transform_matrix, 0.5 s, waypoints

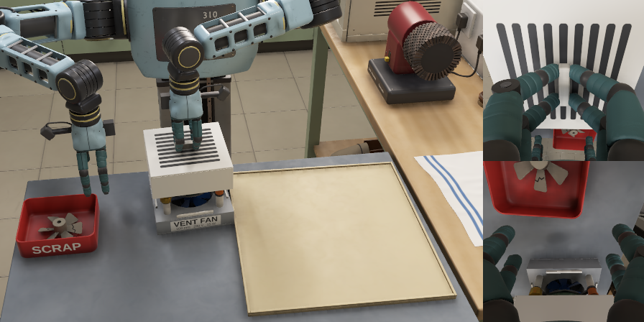R 443 -244 131, 0 0 -100, -100 -8 0, 100, tips 18 -58 131, 19 58 132, -19 58 131, -19 -58 131. L 427 -48 180, -2 -2 -100, 100 7 -2, 5, tips 18 11 130, 19 -10 131, -19 -10 131, -19 12 131. Base. Camera 1542 -82 977, -79 11 -61, 13 99 0
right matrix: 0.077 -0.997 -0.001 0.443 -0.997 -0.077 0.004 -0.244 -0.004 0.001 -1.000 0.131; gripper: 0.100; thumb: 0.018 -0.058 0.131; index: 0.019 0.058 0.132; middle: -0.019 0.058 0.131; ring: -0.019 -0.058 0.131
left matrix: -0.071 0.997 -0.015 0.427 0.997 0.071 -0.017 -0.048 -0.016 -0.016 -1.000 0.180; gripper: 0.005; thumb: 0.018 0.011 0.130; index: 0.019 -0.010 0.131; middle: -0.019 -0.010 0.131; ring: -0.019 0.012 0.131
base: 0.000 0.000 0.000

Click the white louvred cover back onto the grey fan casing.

right matrix: 0.077 -0.997 -0.001 0.442 -0.997 -0.077 0.003 -0.245 -0.003 0.001 -1.000 0.131; gripper: 0.101; index: 0.019 0.059 0.131; middle: -0.019 0.057 0.131
left matrix: -0.070 0.997 -0.014 0.427 0.997 0.069 -0.015 -0.047 -0.014 -0.015 -1.000 0.116; gripper: 0.000; thumb: 0.018 -0.008 0.120; index: 0.020 0.020 0.112; middle: -0.018 0.020 0.112; ring: -0.018 -0.018 0.113
